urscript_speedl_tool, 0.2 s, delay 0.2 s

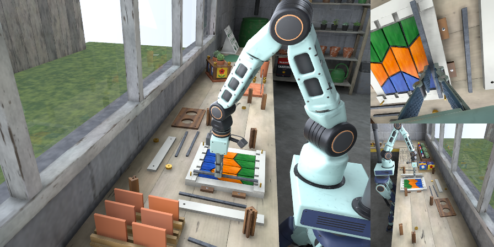R 136 641 914, 3 99 15, -25 15 -96, 12. Base. Camera 708, 0 43 90, 100 -1 0

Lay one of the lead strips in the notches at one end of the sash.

speedl(in_tool([-0.001, 0.004, 0.026, 0.00, 0.00, 0.00]), a=5)
rq_move(255)
set_base([0.000, 0.000, 0.00])
